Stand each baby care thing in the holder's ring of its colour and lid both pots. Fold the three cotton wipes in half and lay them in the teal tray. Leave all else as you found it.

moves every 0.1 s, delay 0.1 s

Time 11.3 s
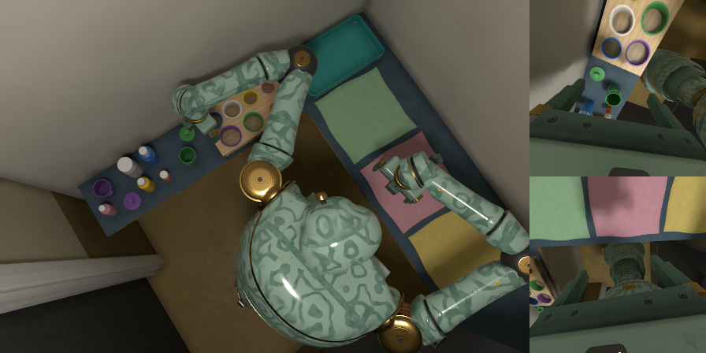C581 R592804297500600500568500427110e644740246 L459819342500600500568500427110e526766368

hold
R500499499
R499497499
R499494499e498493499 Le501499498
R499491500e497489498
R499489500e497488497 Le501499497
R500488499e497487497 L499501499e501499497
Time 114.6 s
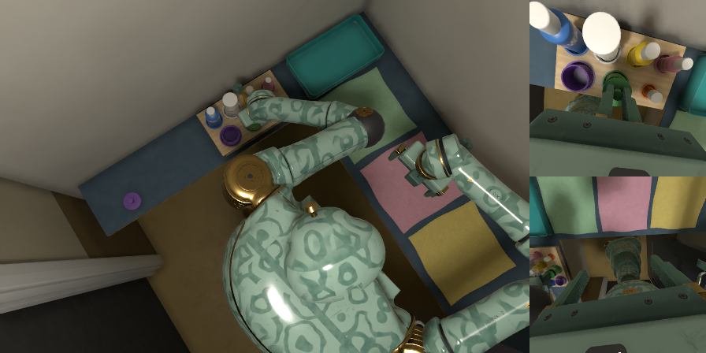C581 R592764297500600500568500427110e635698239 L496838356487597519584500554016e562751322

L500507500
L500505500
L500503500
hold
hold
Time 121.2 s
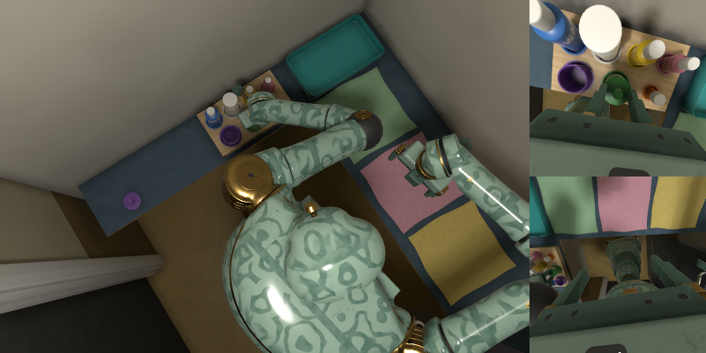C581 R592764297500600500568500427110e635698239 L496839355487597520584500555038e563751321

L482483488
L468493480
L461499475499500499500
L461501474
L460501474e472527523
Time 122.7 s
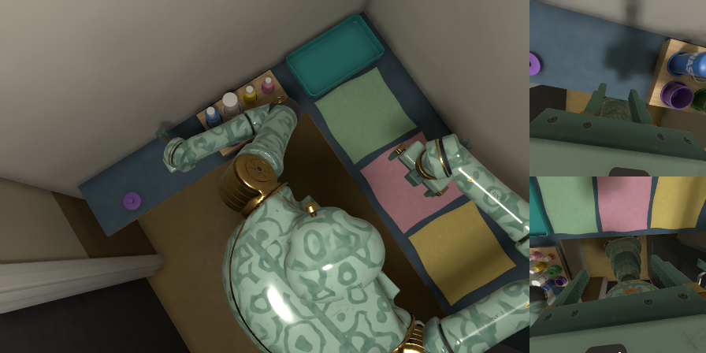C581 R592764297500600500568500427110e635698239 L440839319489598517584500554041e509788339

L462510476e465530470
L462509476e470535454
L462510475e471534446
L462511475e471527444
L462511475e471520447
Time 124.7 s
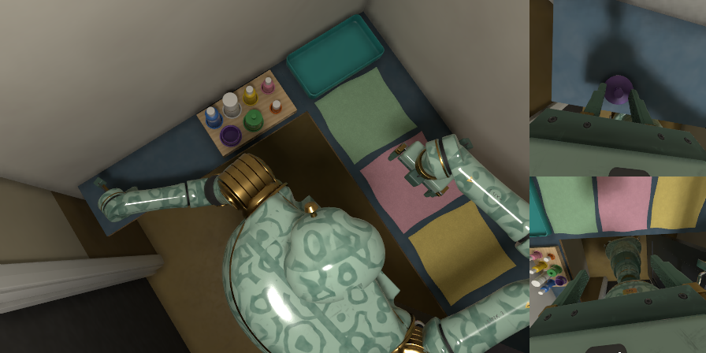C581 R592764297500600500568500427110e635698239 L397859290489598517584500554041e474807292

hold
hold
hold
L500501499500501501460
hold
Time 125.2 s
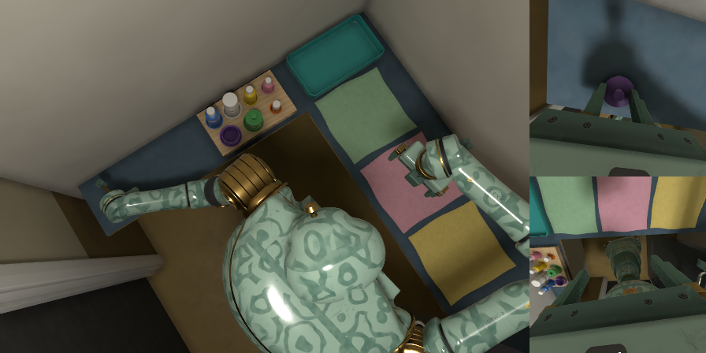C581 R592764297500600500568500427110e635698239 L397860290488598518584500554033e474807292

L500502499499500500500
hold
hold
hold
L499497500
L499491500
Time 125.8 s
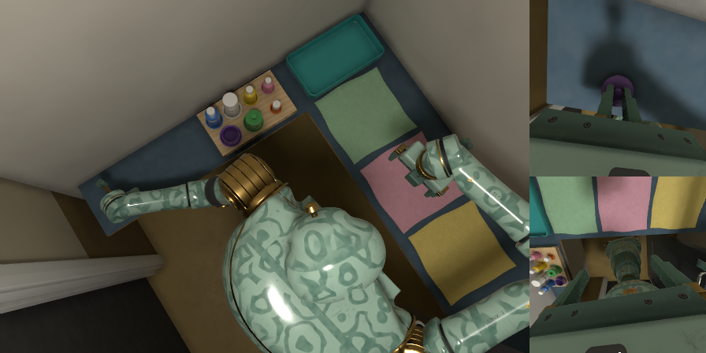C581 R593764297500600500568500427110e635698239 L397860290488598518584500554016e474807292

L501480501
L504472502
L513469508
L523471515
L533479521e527505496
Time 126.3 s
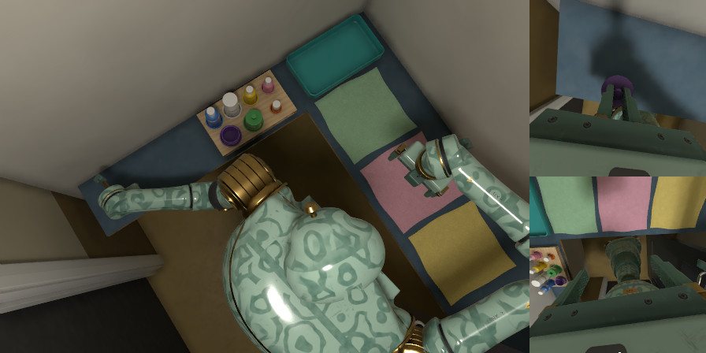C581 R592764297500600500568500427110e635698239 L402846294488598517584501554016e479809289

L538489525e533505501
L540494527e536504506
L540496526e536501509
L541496527e538499511
L540495526e537497511
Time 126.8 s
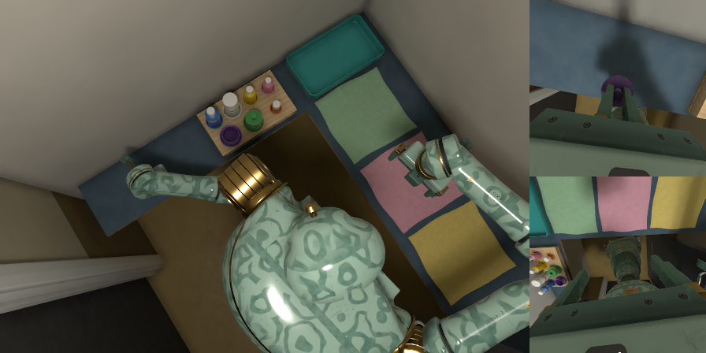C581 R592764297500600500568500427110e635698239 L423842308488598517584501554016e498810293

L540495526e538495511
L540496526e538492512
L539496526e539490513
L540495526e540487513
L539495525e540484512
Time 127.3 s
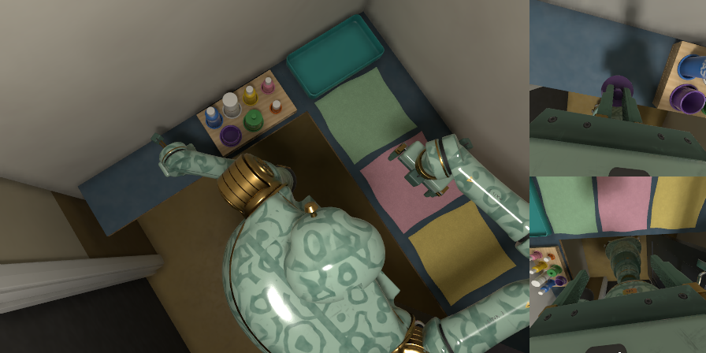C581 R592764297500600500568500427110e635698239 L445840322488598517584501554016e520805300

L540496526e540481511
L539497526e539479508
L539498525e541473513
L539499525e545462524
L539500524e544454527
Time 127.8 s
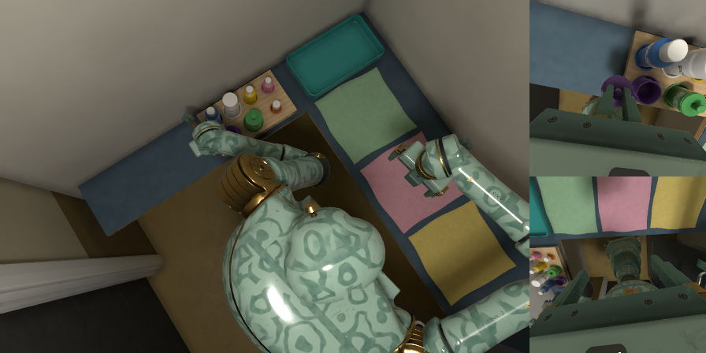C581 R592764297500600500568500427110e635698239 L466838336488598517584500554016e542790308

L533504521e534459520
L524507515e522471511
L514510508e512483506
L505510503e504493504
L501506500e501498503
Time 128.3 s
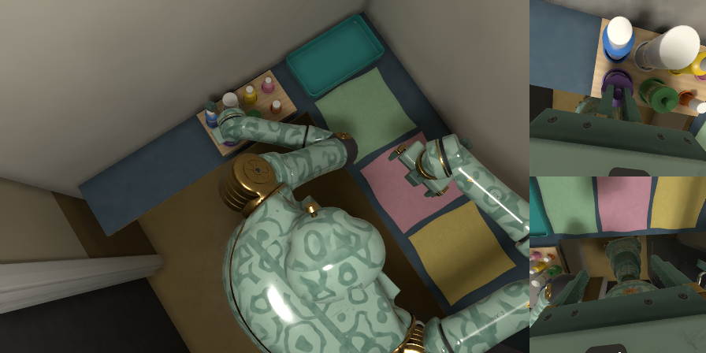C581 R592764297500600500568500427110e635698239 L478842343488598517584501554016e552777315

hold
hold
hold
L499501500
L500503500e501497503
L501504500e501494506
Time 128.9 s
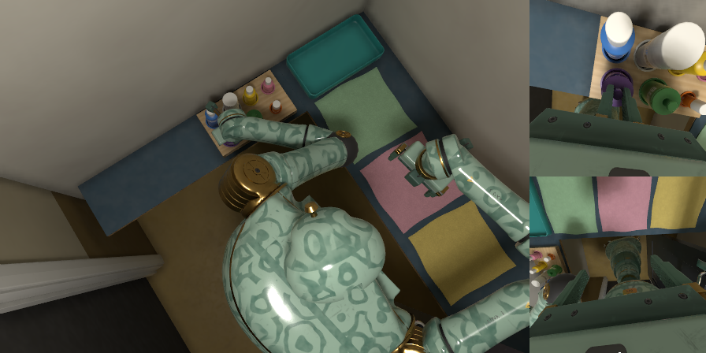C581 R592764297500600500568500427110e635698239 L477843343488598517584501554016e552777315

L501503500e501494507
L500502500e501496506
L500502500
L500502500
L499502499
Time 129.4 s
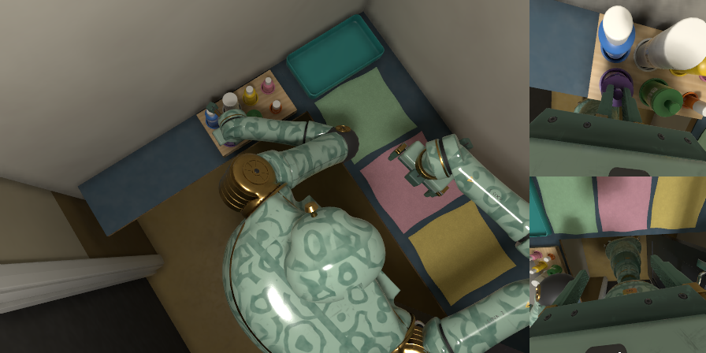C581 R592764297500600500568500427110e635698239 L478845343489598517584500554016e553775318

L499502499
L500503500
L500503500
L500503500
L500502499
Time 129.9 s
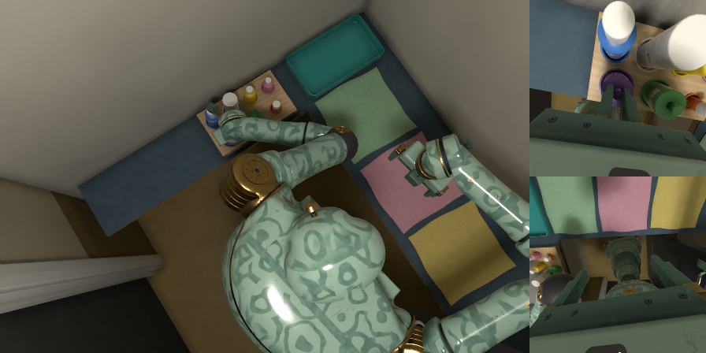C581 R592764297500600500568500427110e635698239 L478847343489598517584500554016e552776317

L500502499
L500500500
hold
hold
hold
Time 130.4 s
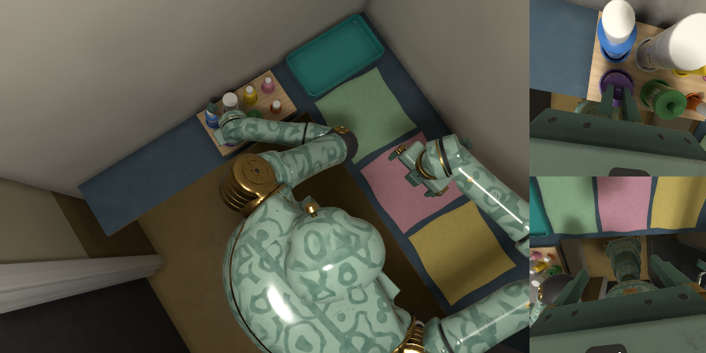C581 R592764297500600500568500427110e635698239 L478847343489598517584500554016e552776317

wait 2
L500501500
L499504499
L499506499
L500507500
L500508500
hold
L500509500
hold
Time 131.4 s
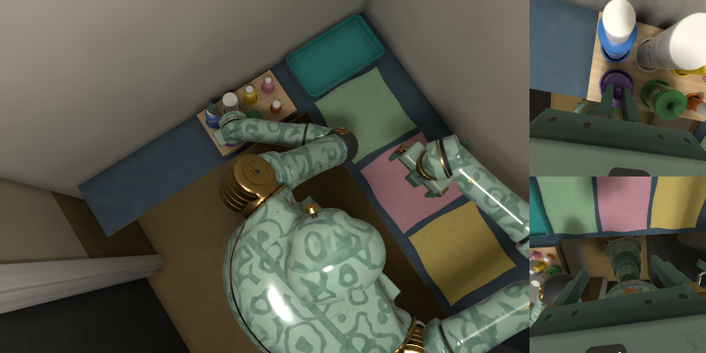C581 R593764296500600500568500427110e635698239 L478847343488598518584500554016e552776317

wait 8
L499502500500500500500
L500503500
L500502500499500500500
L500500499
L500497500
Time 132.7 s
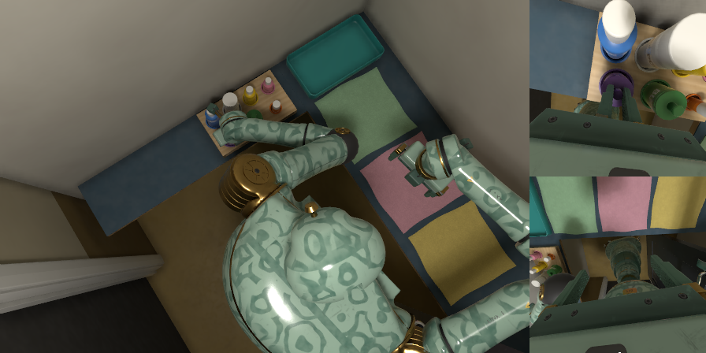C581 R592764297500600500568500427110e635698239 L478847343488598517584501554016e552776317

L499496500
L499497500
hold
L500499500
hold
hold
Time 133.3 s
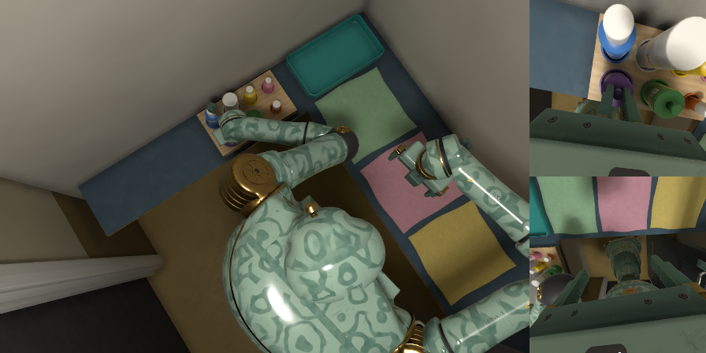C581 R592764297500600500568500427110e635698239 L478845343488598517584501554016e553775317

L500501499
L500502499
L500503500
L500503500
L499502500
L500502499
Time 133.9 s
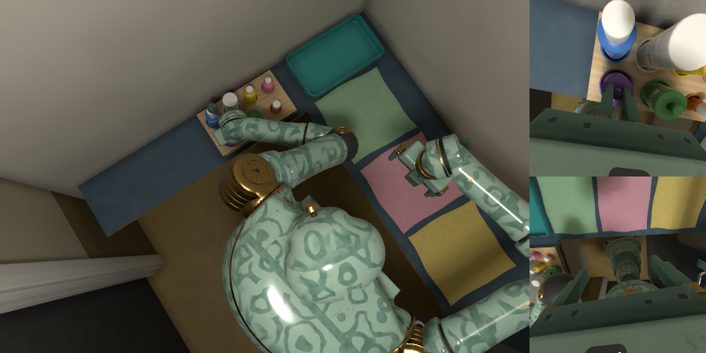C581 R592764297500600500568500427110e635698239 L478847343488598517584501554016e552776317

L500504499
L500505499
L500506500
L500507500
L500508500
L500509500
L500500500
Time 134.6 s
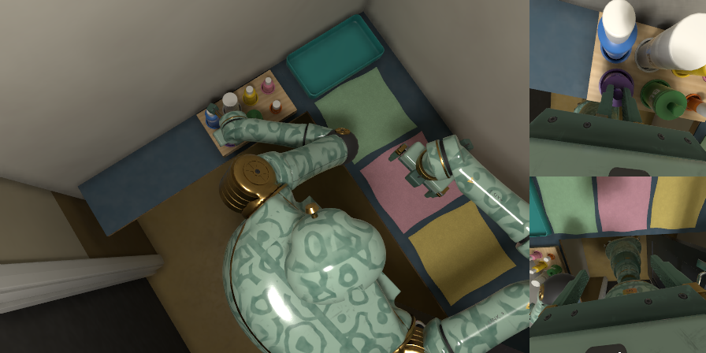C581 R593764296500600500568500427110e635698239 L478847343488598518584501554016e552776317

hold
hold
hold
hold
hold
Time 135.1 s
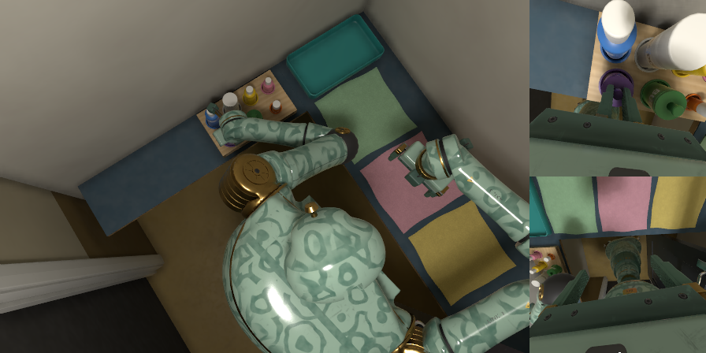C581 R592764296500600500568500427110e635698239 L478847343488598517584501554016e552776317

L499501499500500500524
hold
L500500500
hold
hold
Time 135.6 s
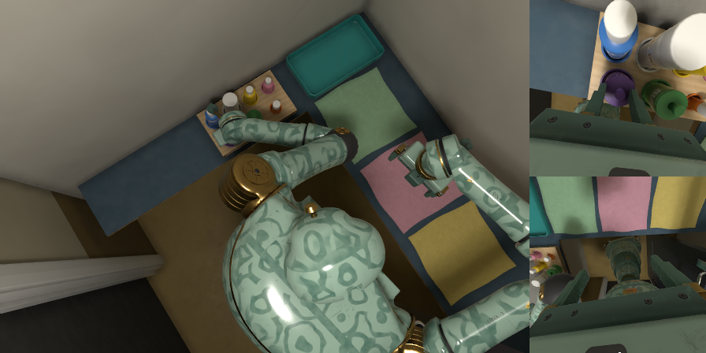C581 R592764297500600500568500427110e635698239 L478847343488598517584501554040e552776317

hold
R503503502500500500497 L500499500
R507508506500501500490 L500497500
R512514511500502500500 L500493500
R517520515500502500489 L500489500
R523526520500503500500 L500486500
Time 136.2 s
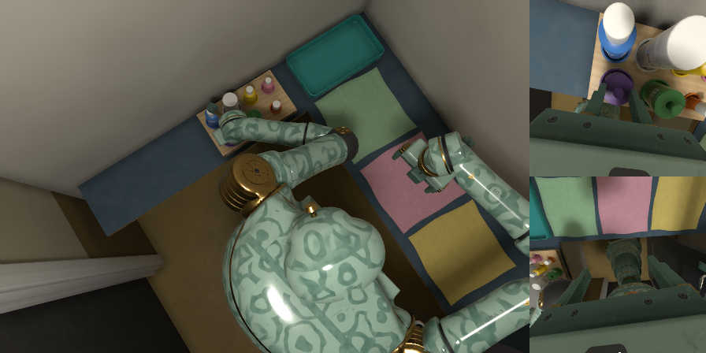C581 R596768300500600500567500426089e636702241 L478845343488598517584501554040e553774317

R528531523500504500489 L500484500500500500503
R529533525501504500500 L500483500
R529534526501504500489 L500483500
R530533526501504499500 L500483500
R530534526501504499489 L499483499
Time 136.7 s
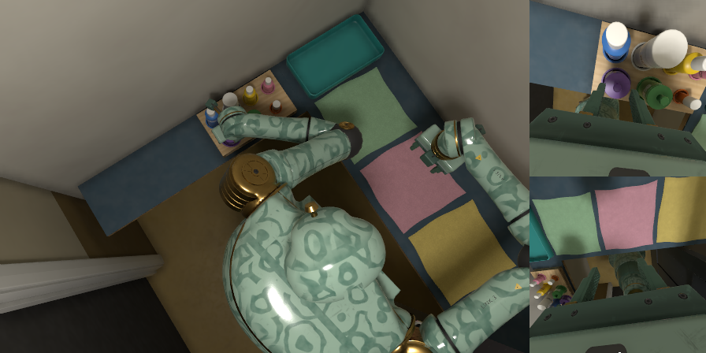C581 R612786313499600499561500421067e636715248 L478836343488598517584501554043e555770320

R530534526501504499500 L500483499
R529533525500504500493 L500483500
R525528522501504500500 L500485500
R520523518501503499497 L500488500
R514515512501502499500 L500492499
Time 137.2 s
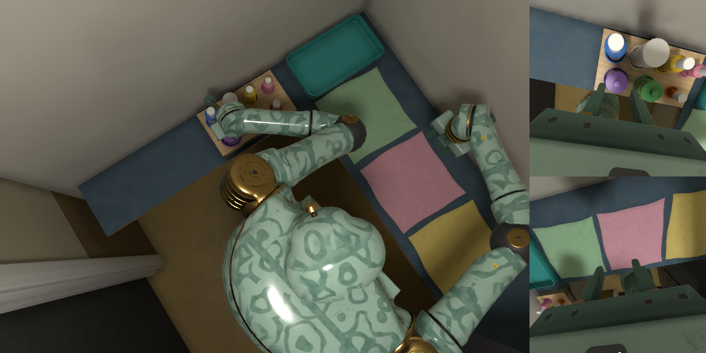C581 R627803326499600499555500417046e629730258 L478827343488598517584501554043e556765323

R508509508 L499495500
R504504504
hold
hold
hold
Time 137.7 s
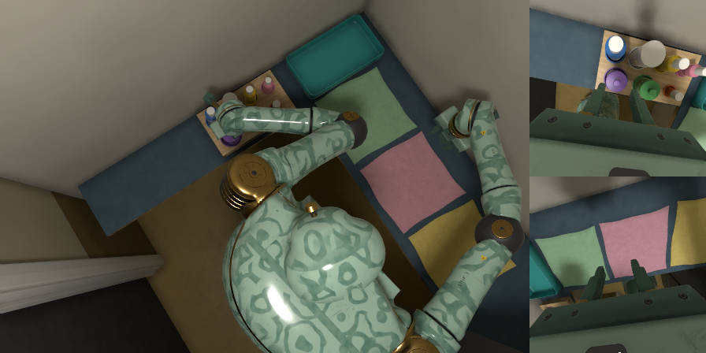C581 R630806329500600500554500416046e627732259 L478825343488598517584501554043e556764324

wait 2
L499498500
L498494503499503501500
L496489506498506503500e499501500
L493484509497508505500e499504498
L492478511496510507500e499504498
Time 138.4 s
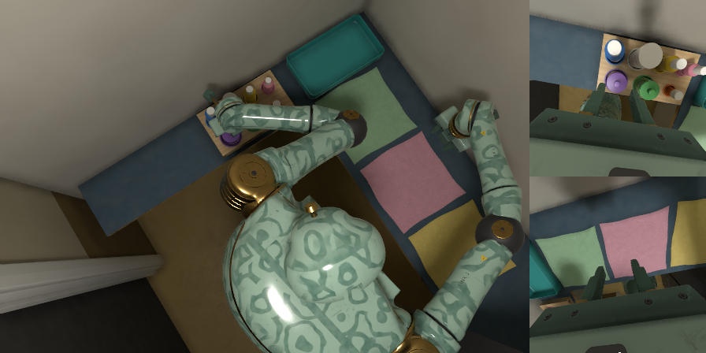C581 R630806329500600500554500416046e627732259 L477822345486598516587505549043e555764324

L491471513495511509500e499503499
L490465513494513510500e499504499
L491459512493514512500e498505498
L492454510493513514500e499505496
L495451508493512515500e499506496
